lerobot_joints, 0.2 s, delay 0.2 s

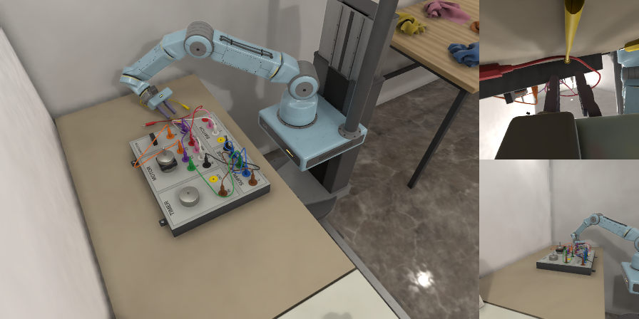R joints 28 60 -7 69 -15 132 -25, 543 -189 38, -35 77 -53, -91 -41 1, 23. Torso joints 427. Base. Camera 797 848 918, -32 -59 -74, -87 49 -2
{"j1.pos": 28.0, "j2.pos": 59.6, "j3.pos": -7.1, "j4.pos": 69.3, "j5.pos": -15.3, "j6.pos": 132.1, "j7.pos": -24.8, "grip.pos": 32, "t1.pos": 427.3, "forward.pos": 0.0, "left.pos": 0.0, "turn_left.pos": 0.0}

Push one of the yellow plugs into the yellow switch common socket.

{"j1.pos": 27.4, "j2.pos": 58.9, "j3.pos": -7.7, "j4.pos": 71.5, "j5.pos": -13.7, "j6.pos": 130.0, "j7.pos": -24.5, "grip.pos": 25, "t1.pos": 427.3, "forward.pos": 0.0, "left.pos": 0.1, "turn_left.pos": 0.0}
